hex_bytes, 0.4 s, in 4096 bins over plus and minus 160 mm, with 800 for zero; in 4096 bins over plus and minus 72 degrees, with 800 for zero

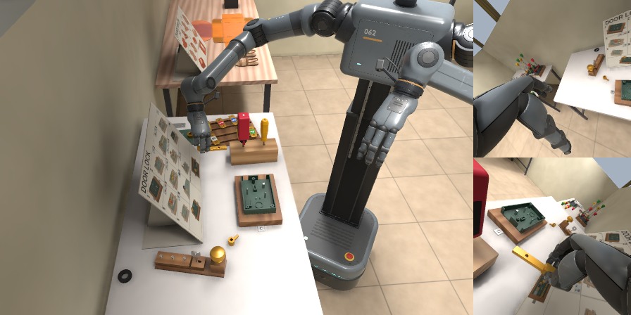R -128 868 982, -5 100 -2, 25 -1 -97, 13, tips 17 32 123, 25 61 125, 6 61 124, -14 43 56. L 344 582 663, 0 100 0, 62 0 78, 96, tips 17 13 122, 29 -106 123, 6 -107 125, -18 -107 121. Base. Camera 1005, 0 69 73, 100 1 0

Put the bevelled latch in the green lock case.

A94A70647810830B5DFEC800800800800800800800800800800800800800800800800800800000800800800800800800800800800800800800800800800
